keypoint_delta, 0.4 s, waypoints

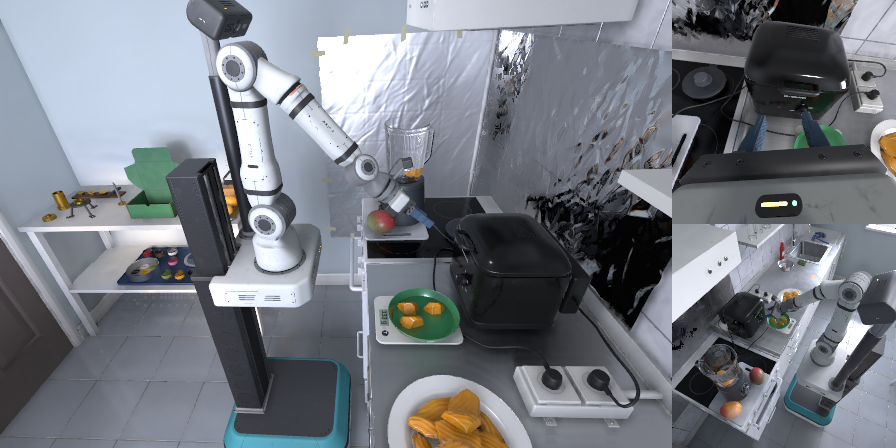R 217 486 801, 76 65 -4, 8 -15 -99, 51. Base. Camera 736, -3 52 85, 100 5 0

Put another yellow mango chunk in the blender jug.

R507613391477522500458540498 B500500500
